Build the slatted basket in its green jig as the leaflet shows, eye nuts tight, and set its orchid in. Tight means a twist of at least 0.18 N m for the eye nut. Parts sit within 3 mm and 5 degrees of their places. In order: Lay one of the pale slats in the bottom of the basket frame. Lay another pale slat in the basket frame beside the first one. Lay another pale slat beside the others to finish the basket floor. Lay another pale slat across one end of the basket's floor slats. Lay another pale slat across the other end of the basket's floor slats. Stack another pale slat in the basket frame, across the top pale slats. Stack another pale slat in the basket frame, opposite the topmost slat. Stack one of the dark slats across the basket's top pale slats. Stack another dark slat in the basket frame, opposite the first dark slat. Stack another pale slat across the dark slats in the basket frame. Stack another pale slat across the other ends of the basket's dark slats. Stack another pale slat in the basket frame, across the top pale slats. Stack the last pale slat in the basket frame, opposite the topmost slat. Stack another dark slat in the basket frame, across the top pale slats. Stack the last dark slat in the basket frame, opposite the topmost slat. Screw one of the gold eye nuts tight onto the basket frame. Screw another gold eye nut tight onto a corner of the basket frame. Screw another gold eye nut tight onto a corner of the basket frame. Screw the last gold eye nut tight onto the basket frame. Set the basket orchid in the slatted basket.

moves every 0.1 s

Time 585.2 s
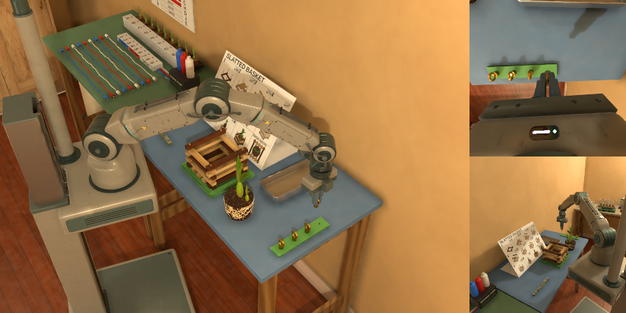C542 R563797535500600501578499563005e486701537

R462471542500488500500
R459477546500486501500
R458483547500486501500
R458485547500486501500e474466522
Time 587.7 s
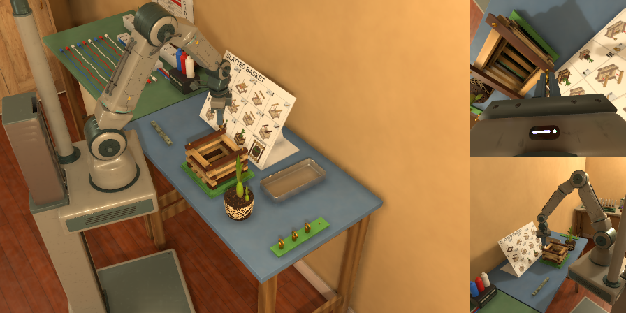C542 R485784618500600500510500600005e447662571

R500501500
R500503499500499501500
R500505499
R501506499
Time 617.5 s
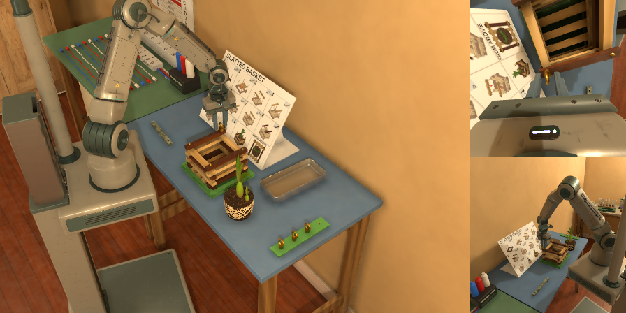C542 R484788619499600500408500461026e424668604

R502478498500499500500
R507472490500496500500
R514476479500490500500
R526485463500475500500
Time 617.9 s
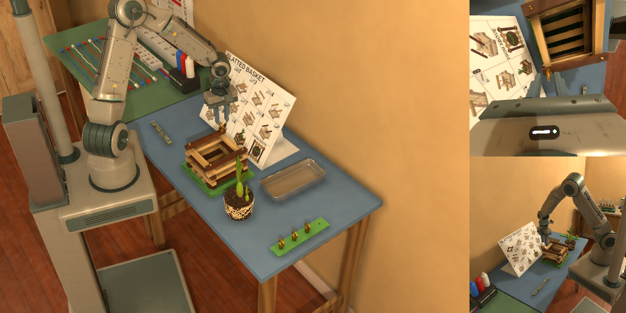C542 R487779615500600500411500455026e423664598

R534494450500460500500
R538502443500448500500
R538507442500443500500
R538509443499440500500e539505472
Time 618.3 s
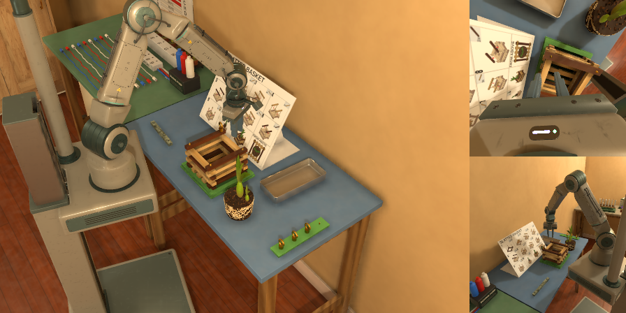C542 R502779594500600501457501410026e437662585

R538510443499440500500e538508471
R538510443500440500500e538510468
R539510443500440500500
R539510443500439500500
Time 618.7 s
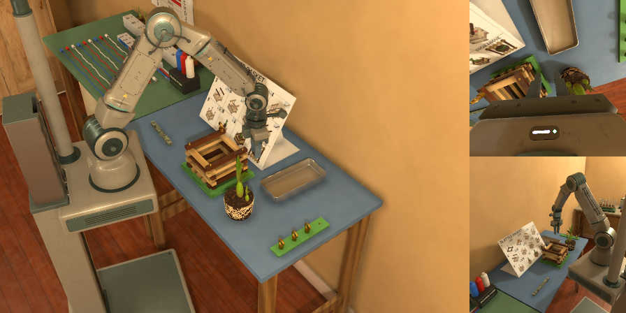C542 R518783571499600501539501408026e453666573

R539510444500439500500
R539510444500440499500
R540510445500440499500
R540511445500440499500
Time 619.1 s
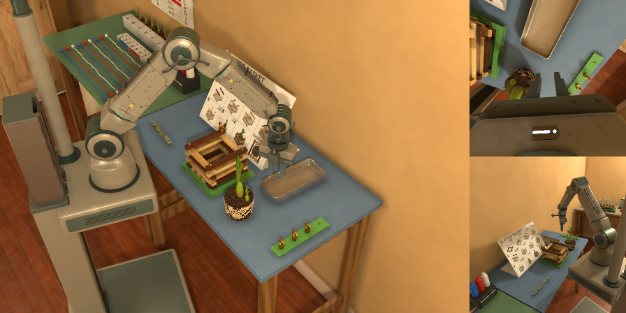C542 R535787548499600501595501468026e467674555

R540513446500440499500e528530457
R540516446500445499500
R538520451499452500500
R530527460499467500500
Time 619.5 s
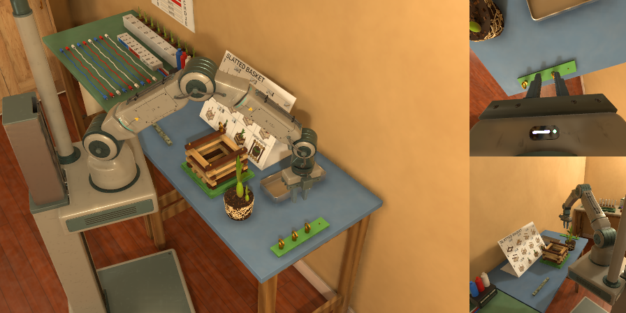C542 R549791529499600501593500536026e478688537

R521531473500482499500
R511527487500493499500
R504519496
R501510501
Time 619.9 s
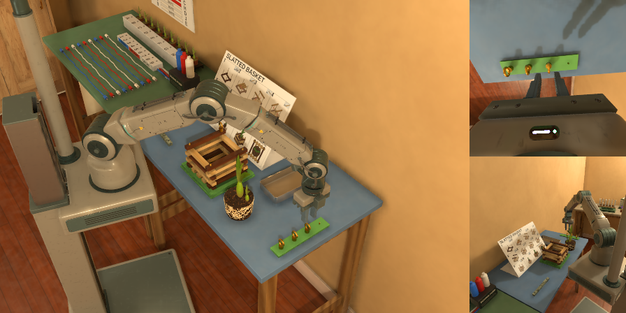C542 R557803519499600500582500558026e484699531

hold
hold
hold
hold
R500509501500499500500
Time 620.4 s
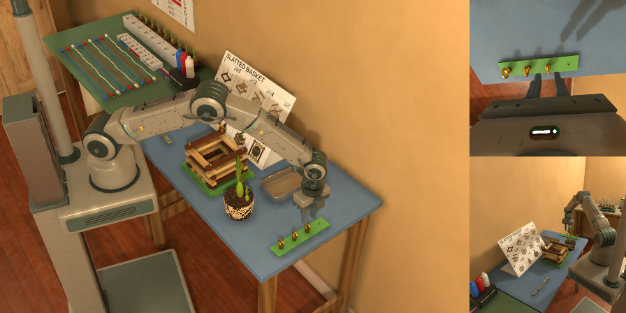C542 R557804520500600500582500557026e484699532

R500518502501498500500
R501524502
R501522501
R500518501
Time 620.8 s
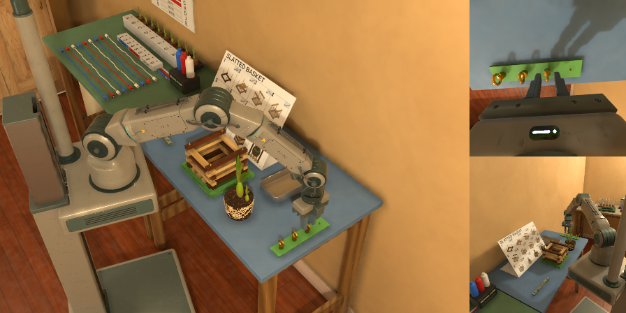C542 R558813520499600501581500559026e486704531

R499513501
R500507500
hold
hold
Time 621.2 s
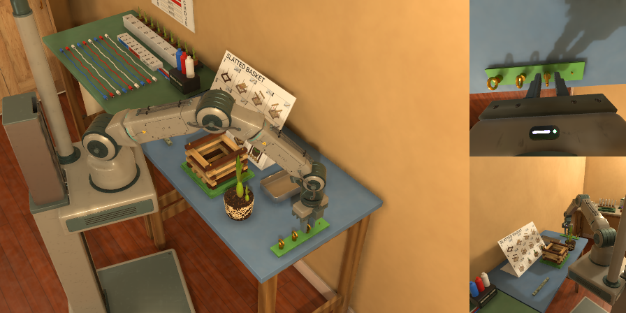C542 R558816520500600501581500559026e487706531

R499500500500500499474
hold
hold
R501499500
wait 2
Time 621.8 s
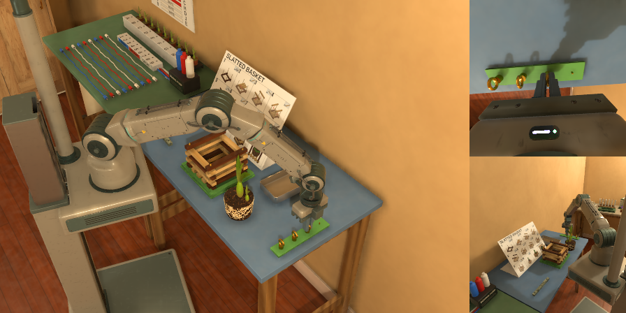C542 R558816520500600501581499559005e487706530

hold
R500489500
R499477501
R495466507500499500500
R489463515500497501500
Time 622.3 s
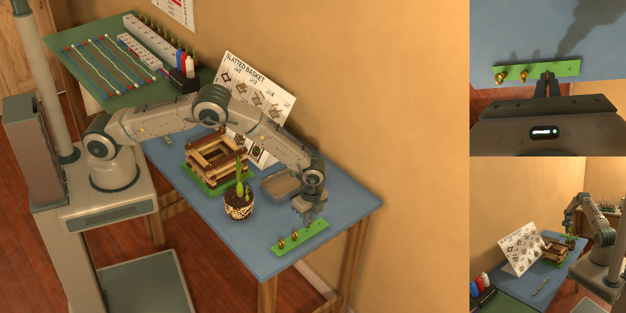C542 R557808521501600501581499559005e485700531

R482462530500494501500
R475463542500491501500
R471466550500488500500
R469469552500487500500e474462527
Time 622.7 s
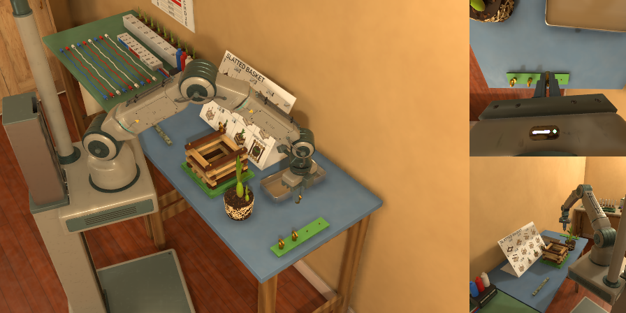C542 R549795534500600501575499566005e476684538

R468472552500488501500
R467474554500488501500
R466476554500487501500
R465479554500487501500
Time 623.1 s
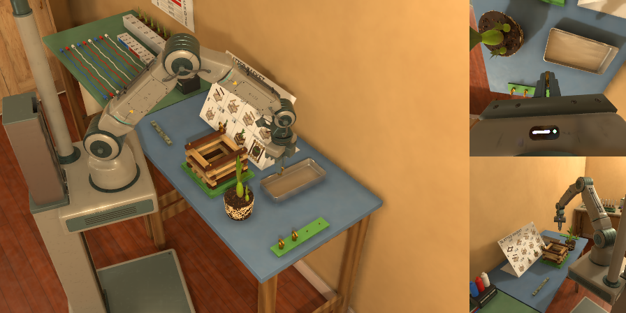C542 R536784555500600500562500579005e464671548

R463482554500488501500
R461486554500488500500
R459491552500488500500
R459497549500489501500
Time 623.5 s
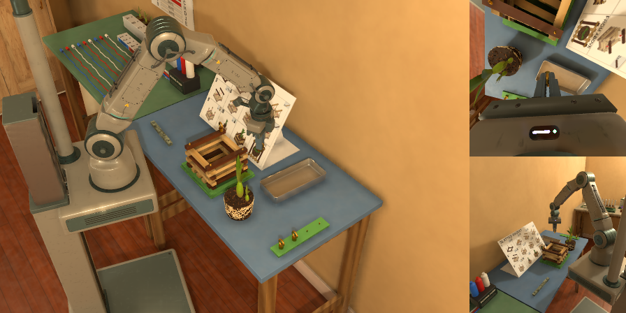C542 R518777579500600500545500589005e454663556

R463507539500493501500
R471515527500496500500
R483517514
R494515505
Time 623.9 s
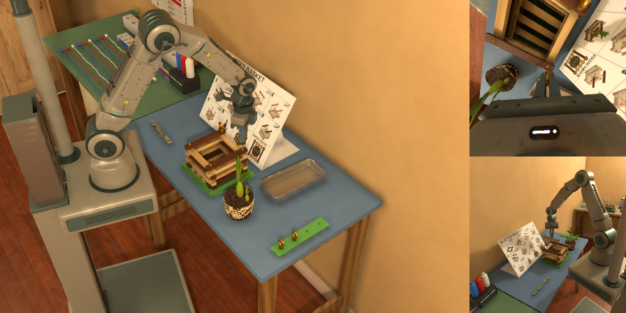C542 R505781591500600499538501592005e450662561

R500509500
hold
R500500500
hold
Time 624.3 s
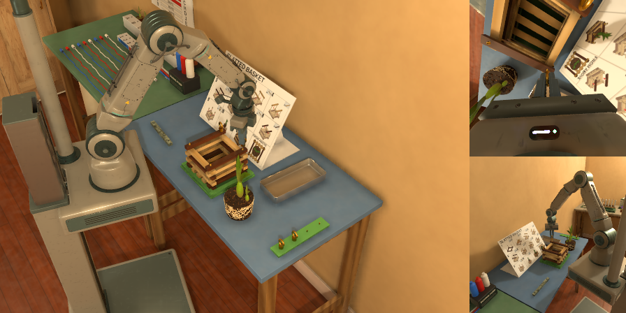C542 R505784591500600500538500592005e452663561

hold
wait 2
R500502500
R500505499501501500500
R500506499
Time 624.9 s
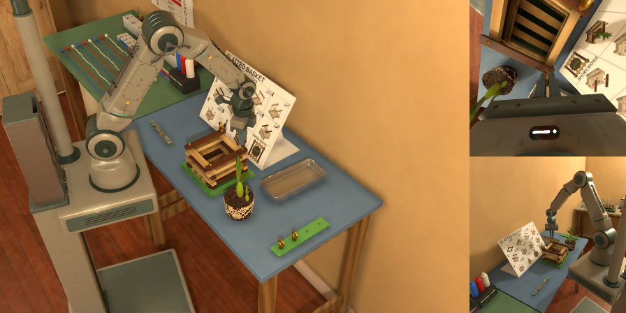C542 R505785591500600500539500592005e452663561

R500506499
R499505500
R499505500
R500504500
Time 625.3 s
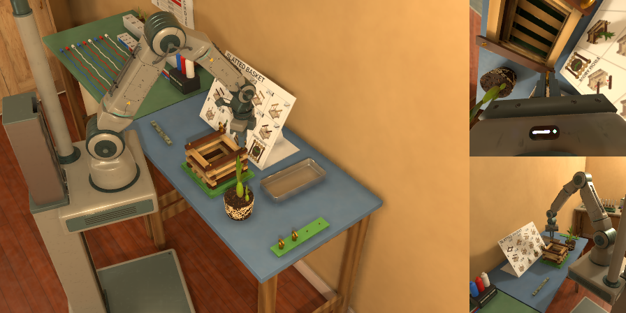C542 R505787591500600500539500592005e454664561

hold
R500501500
hold
hold
hold
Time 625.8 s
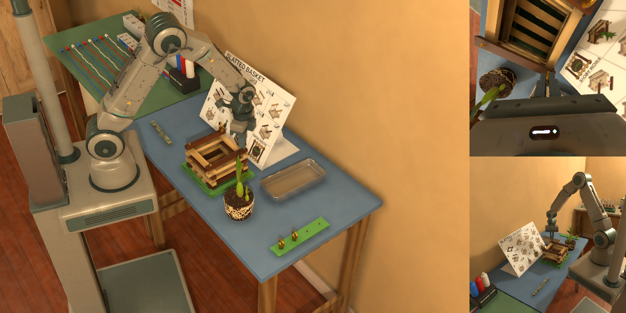C542 R505788591500600500539500592005e454664561

R500501500500515500500
R500502500500532500500
R500501500500548500500
R500501500500556500500e493500519
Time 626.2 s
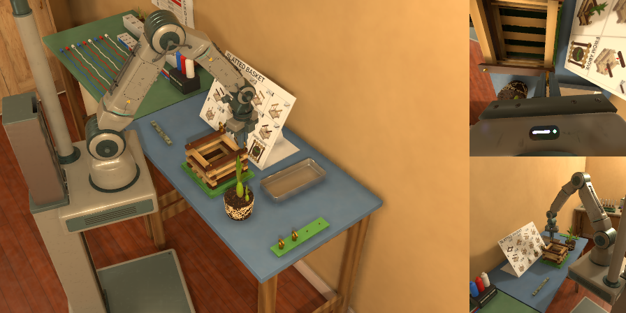C542 R505788591500600501571500571005e453664565

R500501499500560500500
R500501499500561500500
R500501499500562500500
R499501499500562500500
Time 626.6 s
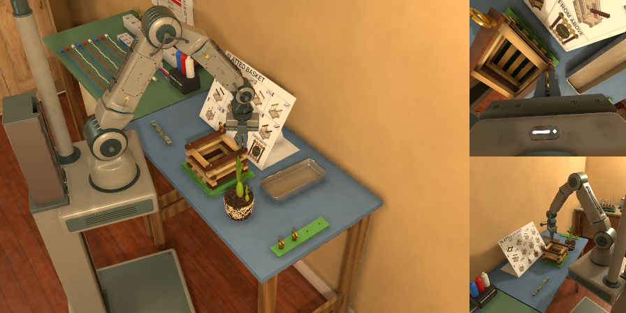C542 R505788591500600501600500494005e450664572

R499501499500562500500
R499501499500561500500
R499501499500561500500e493503521
R498502499500561500500
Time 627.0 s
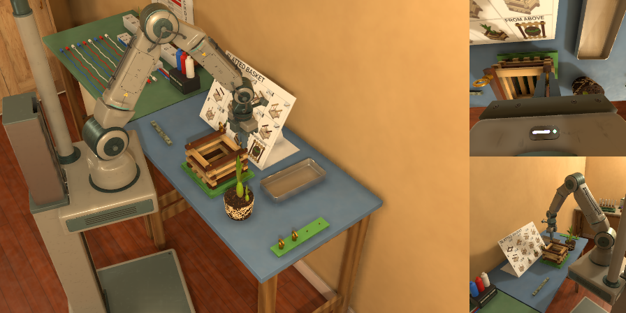C542 R505788591500600501552501414005e447665579

R498502499500562500500
R498502499500562500500
R498502500500562500500
R498502500500561500500
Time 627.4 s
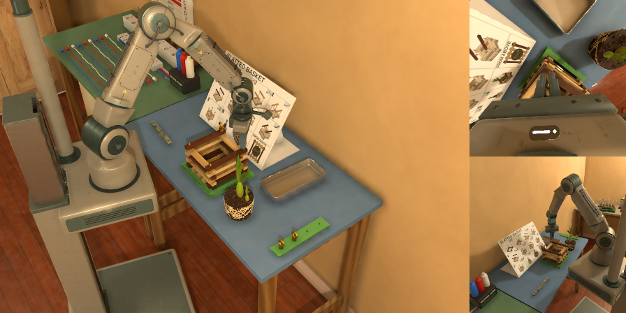C542 R505788591500600501479500402005e445667587

R498502500500561500500e492509524
R498502500500561500500
R498502500500562500500
R498502501500562500500
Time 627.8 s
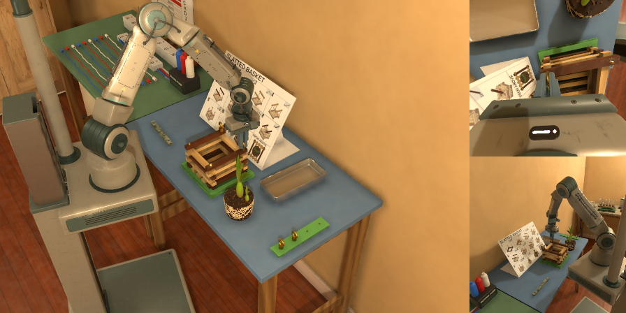C542 R505789591499600500407500462005e441670596

R498502501500561500500
R499502501500561500500
R499502501500561500500
R499502501500560500500e494517525
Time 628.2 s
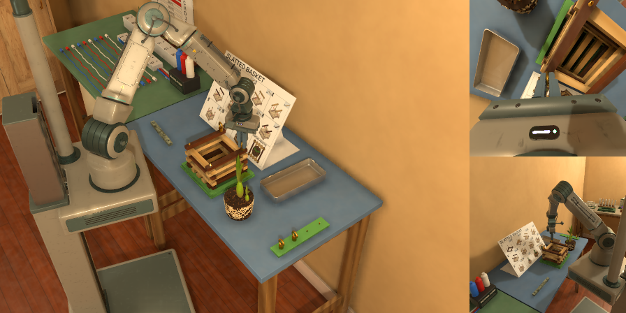C542 R505789591499600501411499545005e439675605

R500502501500552500500
R500502501500540500537
R500502501500523500500
hold
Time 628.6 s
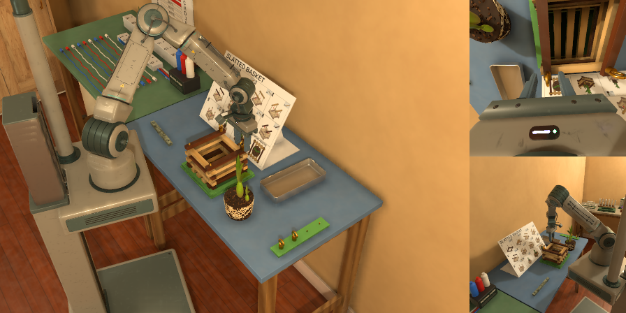C542 R505789591498600501440498580042e437680611

hold
R500500499500497500500
R500499499500484500500
R500499499500469500500
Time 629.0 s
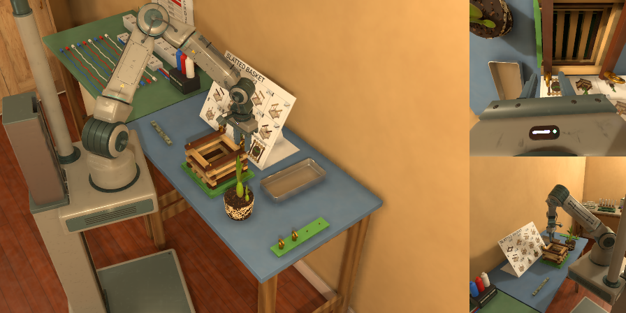C542 R505789591499600501431499572042e437679611

R500498500500454500500e503488484
R500498500500444500500
R500498500500439500500
R500498499500438500500
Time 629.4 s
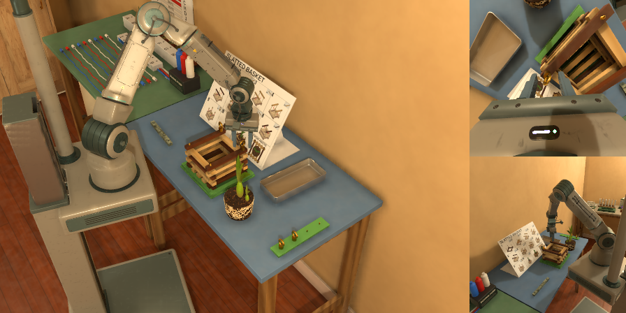C542 R505788591499600500400499502042e439674603

R500498500500438500500e506487478
R500499500500438500500
R500500500500438500500
R501500499500438500500
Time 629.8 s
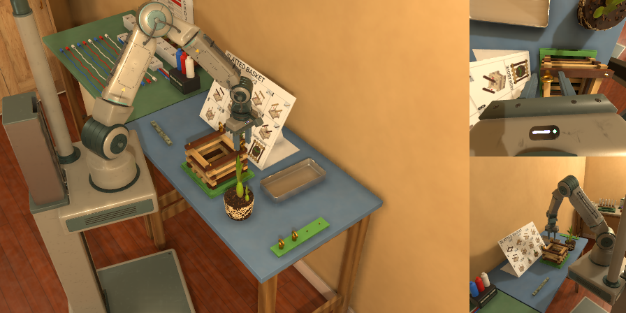C542 R505788591500600500434500425042e442669593

R500499500500438500500
R500499500500438500500e506494481
R500500500500438500500
R501500500500438500500
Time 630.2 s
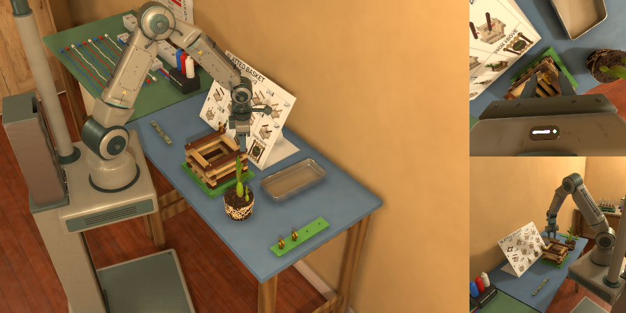C542 R505788591500600501516501401042e445666585

R500500500500438500500
R500499500500438500500
R500500500500438500500
R501500500500438500500
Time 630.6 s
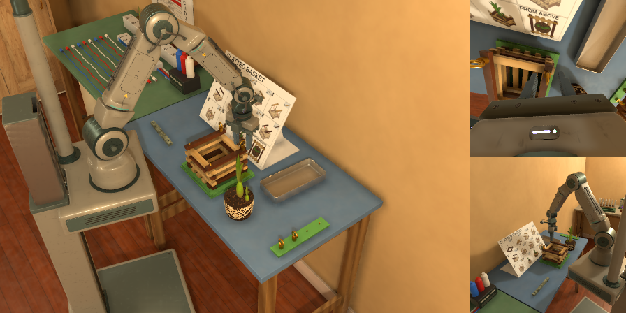C542 R505788591500600501580501440042e448664576

R500500500500438500500e506499485
R500500500500438500500
R499500501500438500500
R500500500500438500500
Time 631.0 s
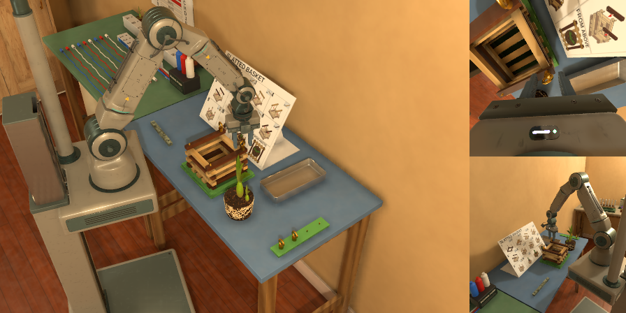C542 R505788591499600501594500534042e451664570

R500499499500438500500
R500500500500438500500
R500500500500438500500
R500500500500440500500e506501486
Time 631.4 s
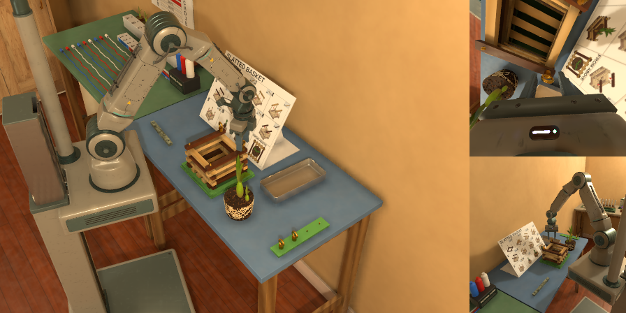C542 R505787591499600500535500594042e454664562

R500500500500447500500
R499500500501457500460
R500500500501475500460
R500500499500491500469
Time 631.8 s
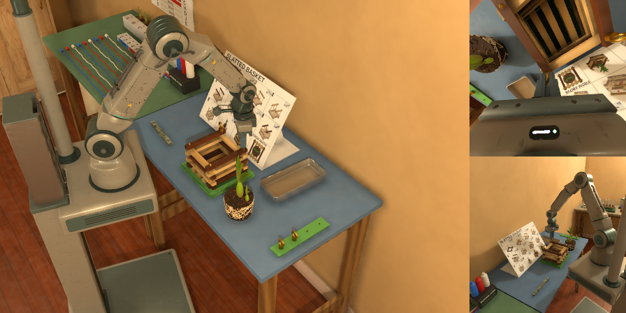C542 R505787591499600500485500599005e456665558

hold
hold
hold
R500500500500515500500
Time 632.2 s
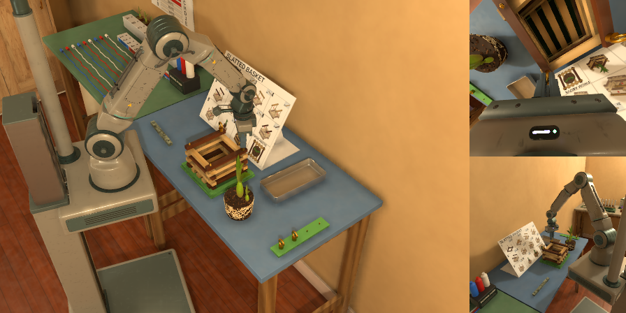C542 R505787591499600500486500599005e456665558

R500500500500532500500
R500500500500548500500
R500500501500557500500
R500500501500562500500
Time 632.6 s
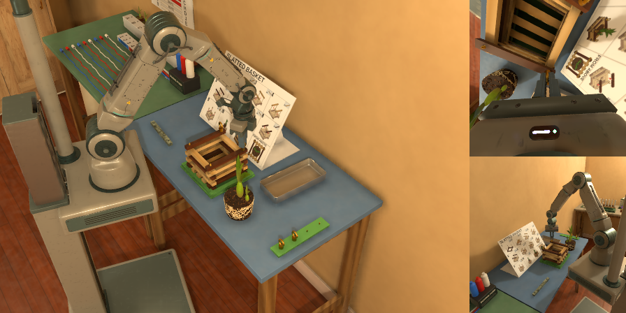C542 R505787591499600500553500585005e454664562

R500500501500563500500
R500500500500562500500e492499520
R500500500500562500500
R500500500500562500500
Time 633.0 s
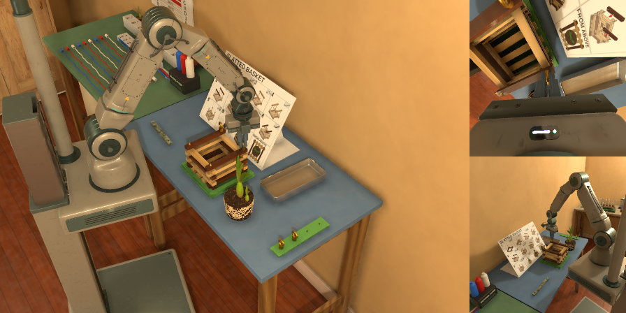C542 R505787591500600501599500513005e451664570

R500501500500563500500
R500501500500563500500
R500501500500562500500
R500501500500562500500
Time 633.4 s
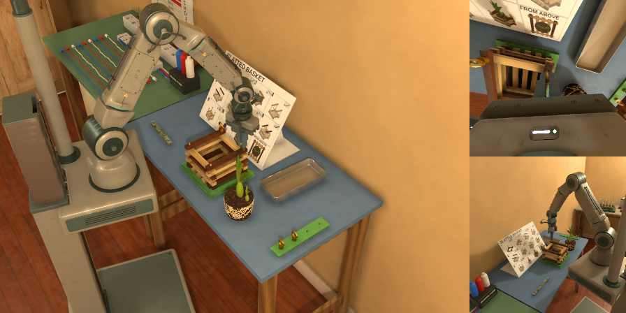C542 R505788591500600501574501432005e448664577

R500501500500562500500
R500501500500563500500e492505522
R500501500500563500500
R500501499500562500500
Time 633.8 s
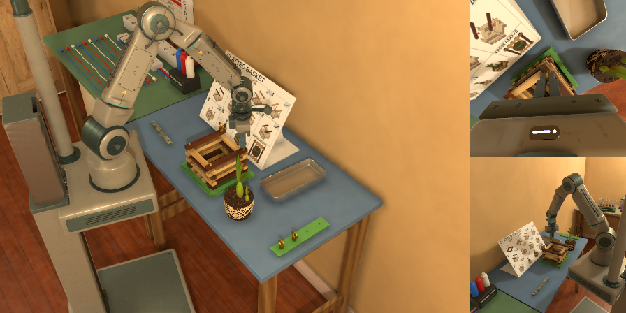C542 R505788591500600501494501400005e445666585

R500501499500562500500
R499501499500563500500
R499501500500563500500
R499501500500562501500e493511525
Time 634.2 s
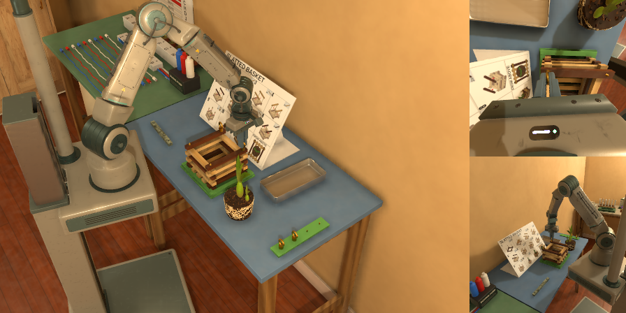C542 R505788591500600500419500441005e442668593

R499501500500562500500
R499501500500562500500
R499501499500563500500
R499501499500563500500
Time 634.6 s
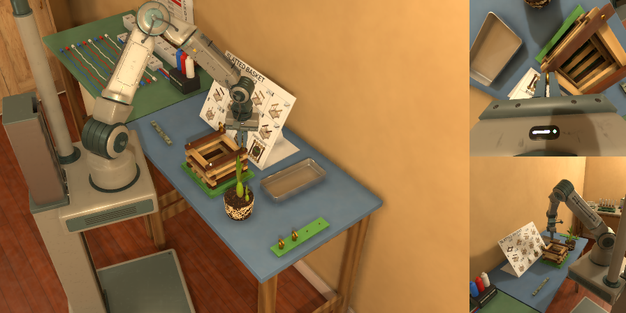C542 R505788591499600501403499524005e439673603

R499501499500561500500
R499501499500552500500e495516521
R499501500500540500537
R499501500500523500500
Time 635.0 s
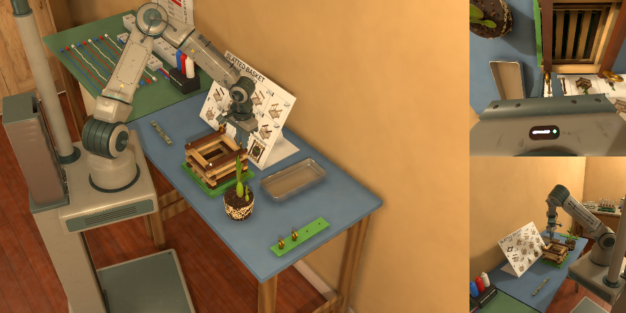C542 R505788591499600501439498579029e436679611

hold
R500501499
R500501499500497500500
R500500500500484500500
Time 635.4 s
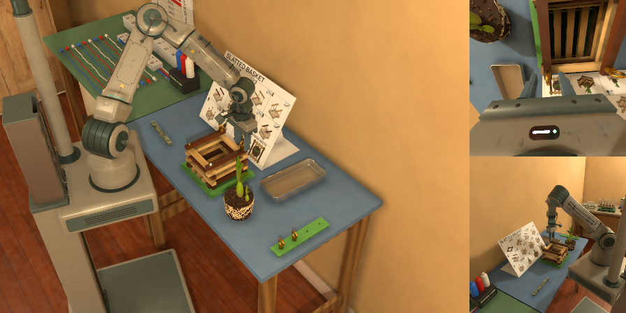C542 R505789591499600501439498579042e436680611

R500500500500468500500
R500499499500453500500
R500500499500444500500
R500499499500439500500e506486479
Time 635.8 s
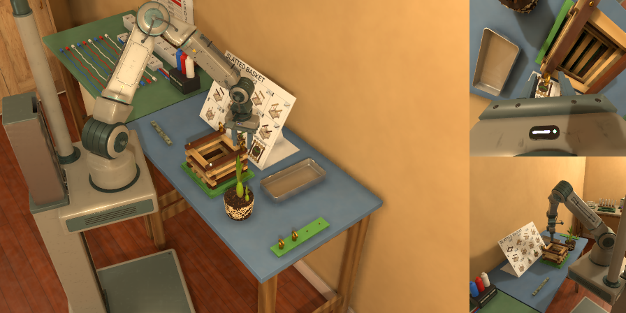C542 R505788591499600501403499524042e438675605

R500500500500438500500
R500500500500438500500
R500500500500438500500
R500499500500438500500
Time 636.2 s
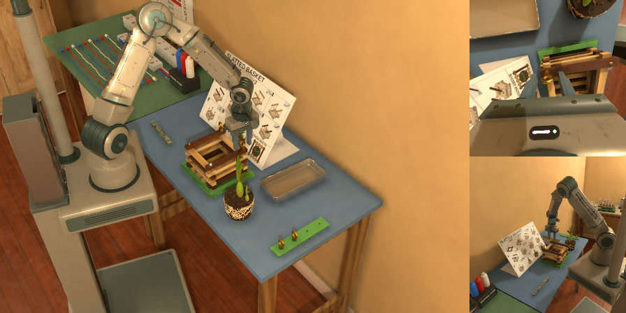C542 R505788591499600501420500440042e441670596

R500499500500438500500
R500499500500438500500e506493480
R501500500500438500500
R500500500500438500500
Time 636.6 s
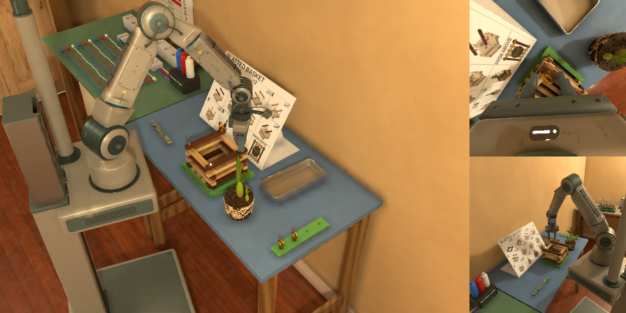C542 R505788591500600501494501400042e444667587

R501499500500438500500
R500500499500438500500
R500500500500438500500
R500500500500438500500e506497484
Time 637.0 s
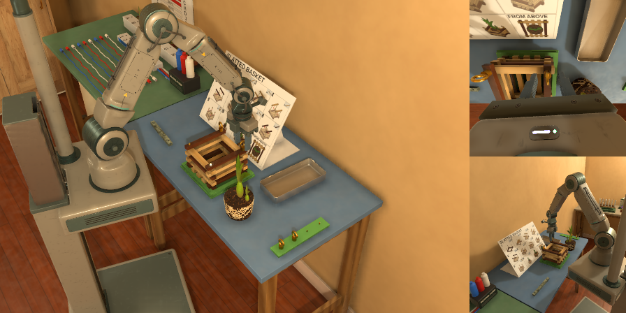C542 R505788591500600501573501432042e447665578

R500499500500438500500
R500500501500438500500
R500500500500438500500
R500500500500438500500
